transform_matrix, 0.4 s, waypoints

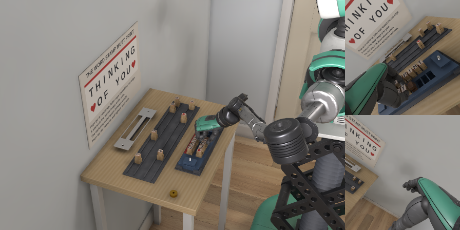R 441 -179 1278, 0 0 -100, 100 0 0, 96, tips 15 -12 123, 21 106 124, 4 106 125, -13 107 122, -28 104 102. L 411 234 888, 8 1 -100, -100 5 -8, 4, tips 16 -34 124, 16 -60 125, 6 -45 63, -10 -43 56, -22 -42 51. Base. Camera 45 1426 1939, 30 -74 -60, -92 -38 0
right matrix: -0.001 1.000 0.001 0.441 1.000 0.001 0.002 -0.179 0.002 0.001 -1.000 1.278; gripper: 0.096; thumb: 0.015 -0.012 0.123; index: 0.021 0.106 0.124; middle: 0.004 0.106 0.125; ring: -0.013 0.107 0.122; little: -0.028 0.104 0.102
left matrix: -0.050 -0.995 0.083 0.411 -0.999 0.051 0.009 0.234 -0.014 -0.082 -0.997 0.888; gripper: 0.004; thumb: 0.016 -0.034 0.124; index: 0.016 -0.060 0.125; middle: 0.006 -0.045 0.063; ring: -0.010 -0.043 0.056; little: -0.022 -0.042 0.051
base: 0.000 0.000 0.000

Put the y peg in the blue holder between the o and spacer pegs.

right matrix: -0.001 1.000 0.000 0.442 1.000 0.001 0.002 -0.179 0.002 0.000 -1.000 1.278
left matrix: -0.050 -0.995 0.081 0.411 -0.999 0.051 0.010 0.234 -0.014 -0.081 -0.997 0.888; gripper: 0.007; thumb: 0.016 -0.031 0.124; index: 0.016 -0.062 0.125; little: -0.021 -0.042 0.051
